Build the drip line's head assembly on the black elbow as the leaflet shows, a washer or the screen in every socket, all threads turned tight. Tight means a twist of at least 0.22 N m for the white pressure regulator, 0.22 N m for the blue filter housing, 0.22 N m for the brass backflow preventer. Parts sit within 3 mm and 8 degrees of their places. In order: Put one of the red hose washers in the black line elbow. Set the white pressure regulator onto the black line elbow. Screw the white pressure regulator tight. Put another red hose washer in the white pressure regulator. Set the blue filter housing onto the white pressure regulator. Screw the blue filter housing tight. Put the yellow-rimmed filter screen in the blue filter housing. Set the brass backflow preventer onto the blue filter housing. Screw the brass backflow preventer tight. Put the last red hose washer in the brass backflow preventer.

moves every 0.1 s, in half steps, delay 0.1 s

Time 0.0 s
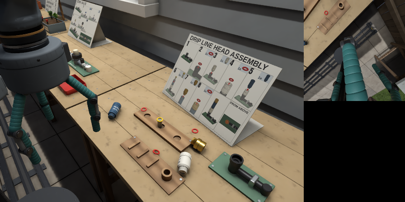C537 R453574322501600500566499425128e407466336

hold
B500497501
B500489505
B500478510
B499467515
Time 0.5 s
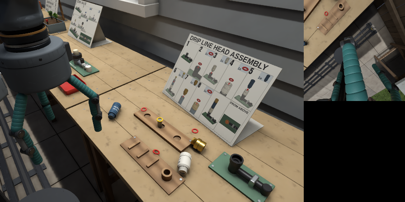C537 R455574321501600499567499426128e408466335

B499457519
B499449522
B497441526
B495436528
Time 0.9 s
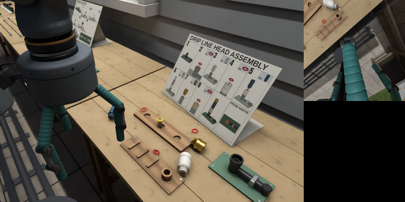C537 R469574313501600499571499430128e421466325

B494434529
B493434530
B492434530
B490437528
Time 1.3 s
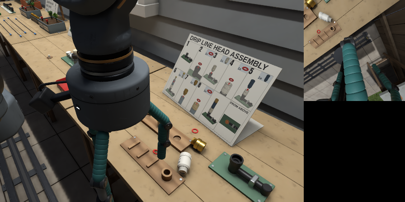C537 R491574300501600500577499436128e441466309

B489442526
B490448524
B491456520
B492465516
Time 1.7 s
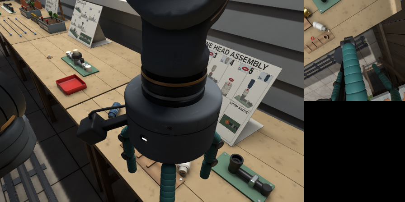C537 R508575289500600500582500442128e459466294

B493476512
B496486507
hold
hold
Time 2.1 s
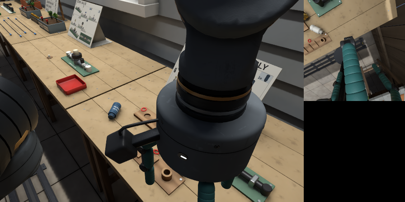C537 R515574285500600500583500445128e467466287

hold
hold
hold
hold
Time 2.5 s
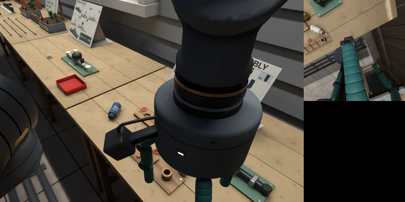C537 R514574285501600500583499445128e467466287

hold
hold
hold
R499504512
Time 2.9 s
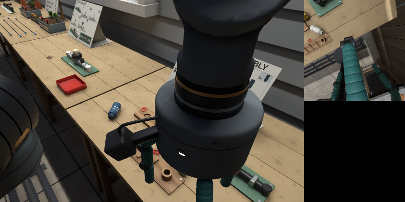C537 R515574285501600500583499445128e467466287

R495510528500500500492
R490520551
R487528573500502500484
R484536593
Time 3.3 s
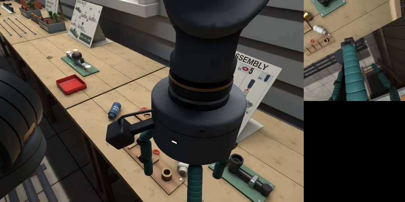C537 R513578293501600500583499445120e468466290

R482540607500502500488
R481540609500502500500
R479540610500502500488
R479542610
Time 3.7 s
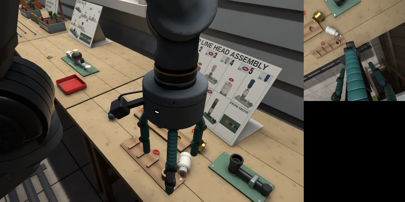C537 R509586315500600499582499443103e473466303

R481542611502502501488e534518575
R481540609e530524572
R482540607502502501488e524526581
R481542609502502499500e519528590
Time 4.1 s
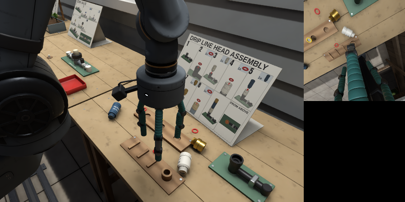C537 R505595339500600499581499442088e480470320

R482542613502502499488
R482540613502502501500
R483540611502502501488
R481542609502502499500
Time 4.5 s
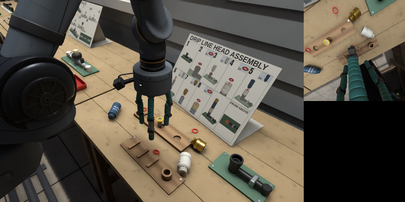C537 R501604363500600499580499440073e483477341

R481542609502502499488
R483542611
R483542611502502501487
R483540611
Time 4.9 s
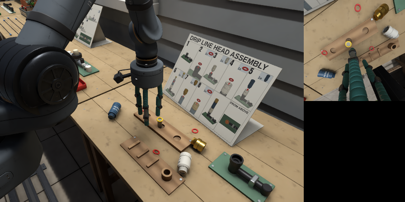C537 R496614387500600499579499439057e482486362

R483540609502502499489
R486536600
R488532586502502499496
R492522560
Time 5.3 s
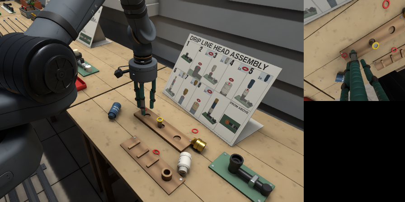C537 R492622409500600498578499438043e479498379

R497512534
R500504515
hold
hold
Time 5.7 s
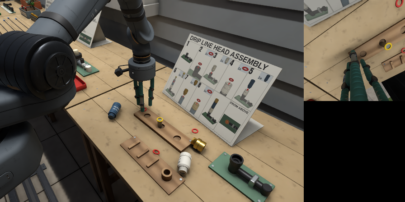C537 R491625416500600499578499438042e477503385

R500500500
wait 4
R501504502
R501510502
R501518502502502501500
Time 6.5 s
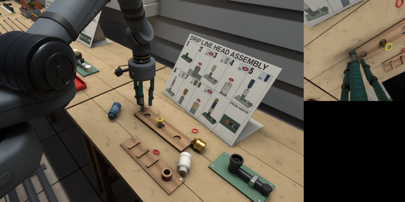C537 R491625416500600500578500438042e477503385

R501522504
R501520502
R499516502
R499512502
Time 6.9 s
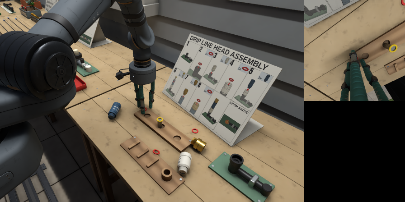C537 R491629417500600500578500437042e478506387

R499510502500498500478
hold
hold
hold
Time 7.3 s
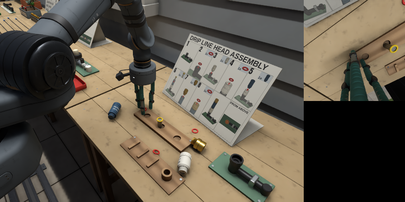C537 R492630417500600500578500437040e478507387

hold
hold
hold
hold
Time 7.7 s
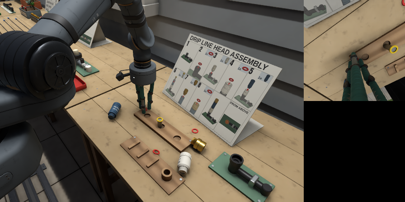C537 R492630417500600500578500437026e478507387

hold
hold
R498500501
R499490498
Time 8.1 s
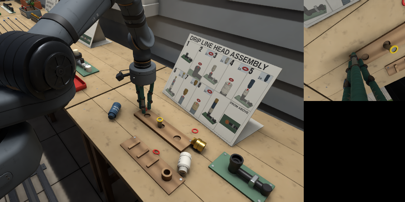C537 R492630417500600500578500437025e478507387

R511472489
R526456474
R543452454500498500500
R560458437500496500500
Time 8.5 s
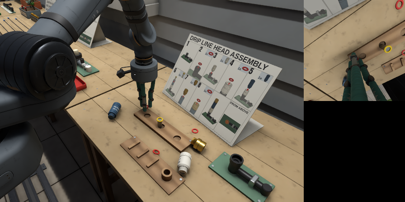C537 R494624414500600500578500438025e479503383

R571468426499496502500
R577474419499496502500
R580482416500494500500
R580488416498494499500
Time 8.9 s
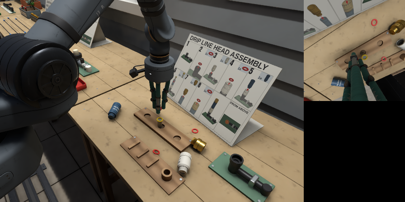C537 R509617399500600501580501440024e488496370

R581494414498496499500
R582494416500496500500
R582494416500496500500
R581494414498496499500
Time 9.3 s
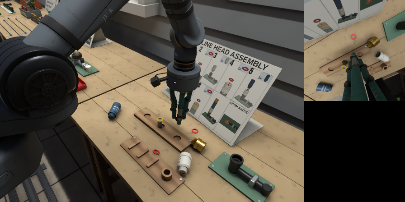C537 R526615381500600501582501443024e499495356

R580496416499494498500
R582496416501494498500
R582496416501496498500
R580496418500496500500
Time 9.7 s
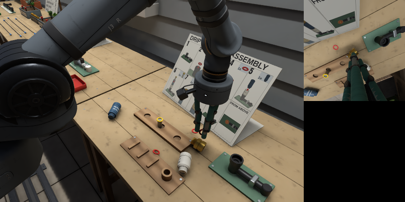C537 R544613363500600501585501447024e508497342

R573500426500496500500
R563504436499496498500
R543506456
R526506474
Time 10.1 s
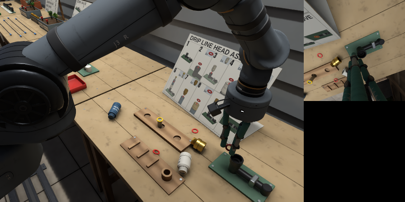C537 R560613346499600500586501449024e516503331

R511504489
R505502497500500500500
hold
hold
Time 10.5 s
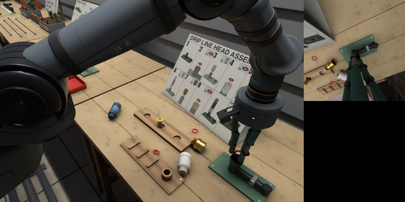C537 R563614343500600500586500450024e518505329

hold
hold
hold
R499500502
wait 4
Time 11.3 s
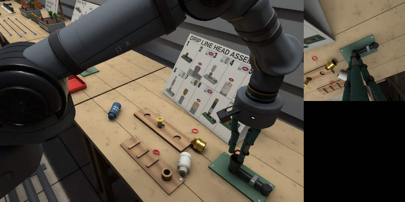C537 R563614343500600500586500450024e518505329

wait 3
R499502498
R499504496500498500500
R498506493
R496508493
R495508495
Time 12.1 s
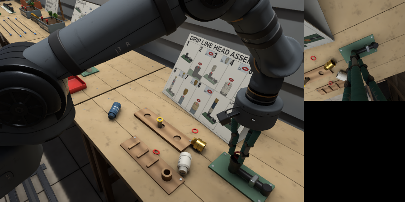C537 R563615342500600500587500450024e518506328

R499506498500500500511
hold
hold
R500500500
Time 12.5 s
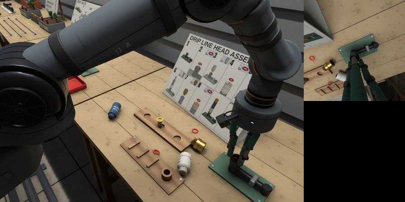C537 R563616341500600500587500451031e518506328

hold
hold
hold
R498492499500498500500
R496484501500496500504
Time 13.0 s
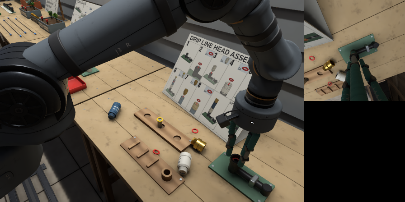C537 R563616341500600500587500450035e518506328

R482480506498490501500
R466484512496480501512
R443496520493464502500e473474518
R421508524493450504513
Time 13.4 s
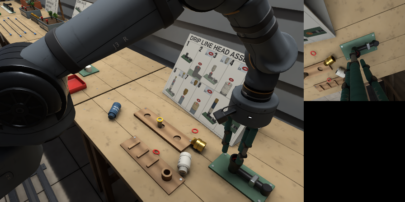C537 R559613342500600499591500458043e516502329

R408518527490444508500
R405526531490440508513
R411526530492444508500
R423522525494454509506
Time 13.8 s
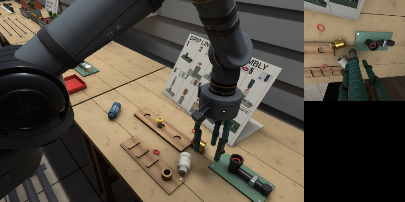C537 R540616349498600492600501497059e509497337

R446516517496468507500
R466510510497480505500
R486504505497490503500
hold
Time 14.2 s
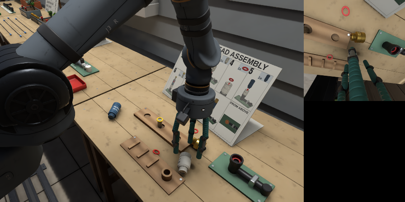C537 R528620352497599487597506523065e505497344

hold
hold
hold
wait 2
R498504499499500496500
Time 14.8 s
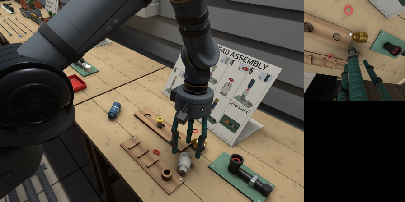C537 R527620353496599486597507525065e505497345

R496508499498502491500
R495518497497502487500
R497528495495500486500
R497536495497500489500
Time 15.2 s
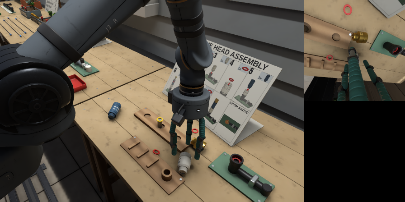C537 R527622352502599485597502524065e503497346

R499538496
R501530496501500496500
R503518497501500498500
R501508498
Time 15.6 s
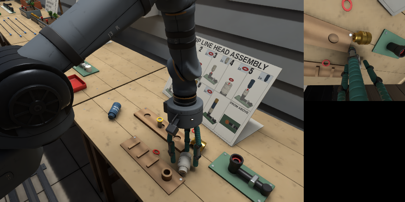C537 R527630351507598484597497524065e504502349

hold
hold
R500500500500500500470
hold
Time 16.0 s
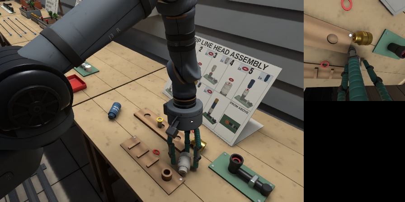C537 R527631351507598484597497524065e504503349

hold
hold
hold
hold
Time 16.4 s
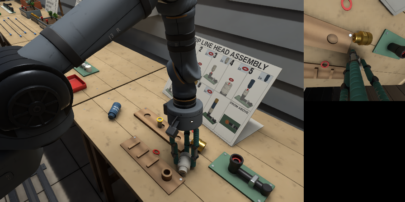C537 R527631351507598484597497524046e504503349

hold
hold
hold
hold
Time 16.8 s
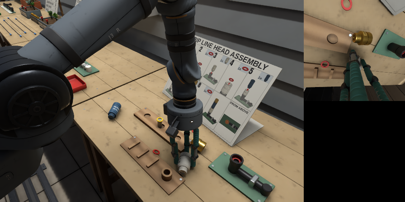C537 R527631351507598484597497524045e504503349

R500492500
R502482499499502498500
R507472498495512495500
R511464497492522490500
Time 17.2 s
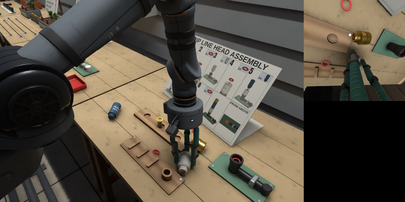C537 R527629351508598484597496523045e504502348

R519466497488532482500
R525472492484542475500
R529476491482550468500
R531478492483552464500
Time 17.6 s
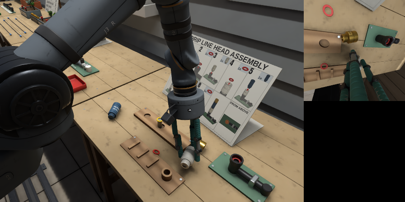C537 R531622350514595474599485501045e500500350

R531478492483550462500
R531480492486548459500
R533480492487548455500
R531478492490546454500
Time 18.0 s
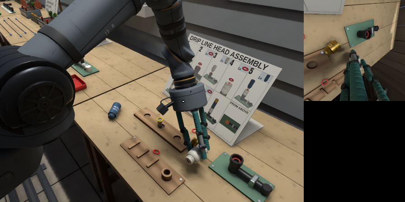C537 R537617348525586456585459468045e498504357

R531478492490544452500
R531478492491540450500
R531480492493538448500
R531478492494536445500
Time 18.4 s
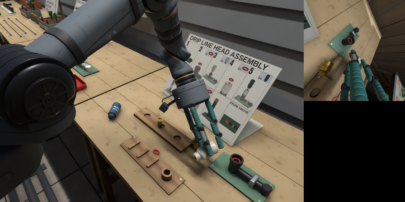C537 R544613346535572440551432448045e497512364

R531478494497534443500
R531478494497532443500
R529478491497528441500
R529478493498524439500
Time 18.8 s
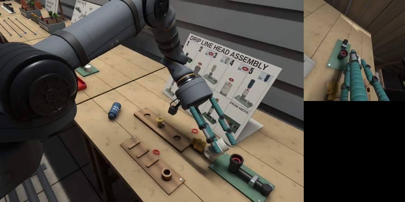C537 R551608345543554428505419442045e497521369

R529478493499522440500
R531480494499520440500
R531486494499516440500
R526492495501512442500
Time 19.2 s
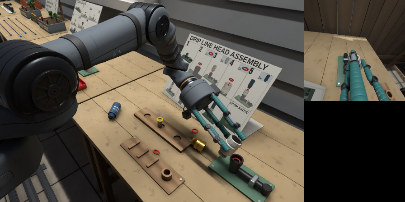C537 R557603343549533419459427445045e498533373

R522500495501508451500
R516508496501504465500
R509512498499500481500
R504510499500500492500
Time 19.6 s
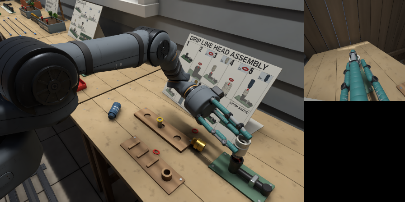C537 R562603342551516416432448449045e499547374

R502506501
R500502500500500500500
hold
hold
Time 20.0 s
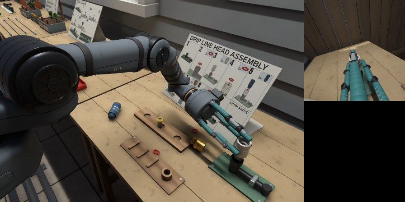C537 R562604342552514416430451449045e499550374

hold
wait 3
R500502500
R500504500
R500506500
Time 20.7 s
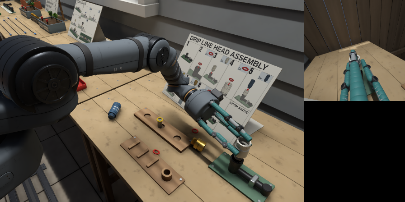C537 R562604342552514416430451449045e499551374

R499508502
R498510501
R498512501
R500512500
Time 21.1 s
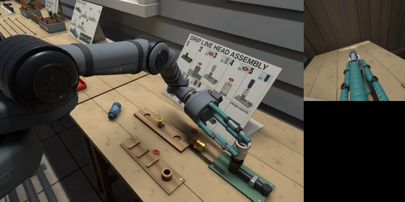C537 R562606342552514416430451449045e498552374

R500510500
R500506500
R501504498
hold
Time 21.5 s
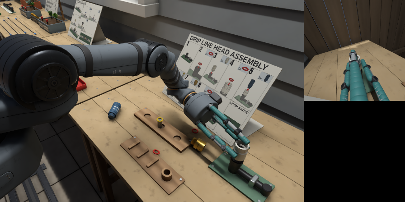C537 R562608342552514416430451449045e498554374

hold
R501504498499500502515
hold
hold
hold
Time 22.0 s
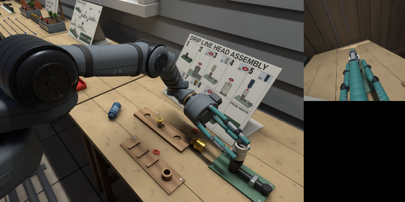C537 R562608342552514416430450449053e498555374

hold
hold
R502502501505500503500
R502502499514500508500e506462485
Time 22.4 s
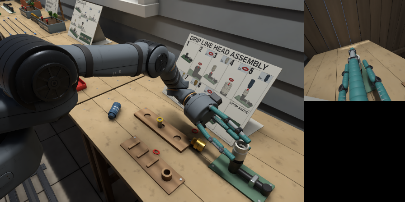C537 R562608342552514416430450449060e498555374

R503500497527500515500
R502500494539500523500
R499502496545502526500
R501504498548502529500
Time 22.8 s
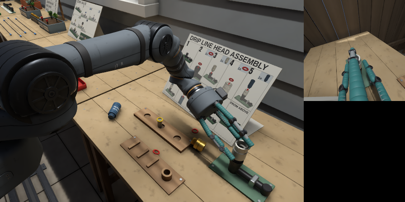C537 R563609342549539422437454438060e500541369

R501504498550500530500e513410419
R501502498548500529500
R501500498548502531500
R502502501549502532500
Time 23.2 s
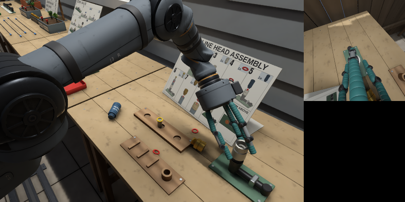C537 R562609341537572441446465424060e503522353

R502502501550500530500
R501502498548500529500
R501500498548502529500
R502500501550502530500
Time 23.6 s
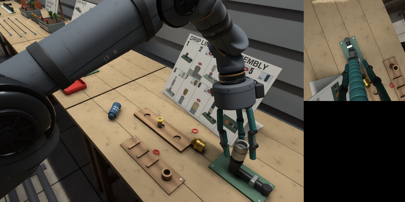C537 R562610341518594470451482415060e507510337

R504500501545500526500
R504498499534500519500
R501500502524500512500
hold
